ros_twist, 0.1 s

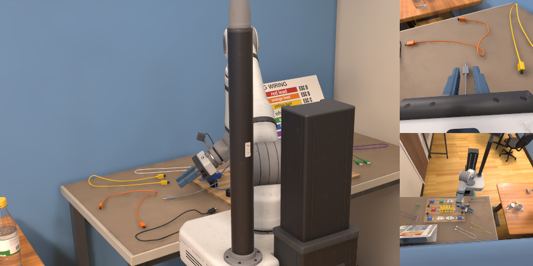R 517 29 880, 22 81 -54, 97 -25 2, 24. Base. Camera -1044 737 1576, 85 -43 -29, -46 -89 -3

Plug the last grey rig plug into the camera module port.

twist: {linear: {x: -0.001, y: 0.005, z: -0.013}, angular: {x: 0.02, y: 0.01, z: -0.03}}
gripper: {position: 0.024}
cmd_vel: {linear: {x: 0.000, y: 0.000}, angular: {z: 0.00}}
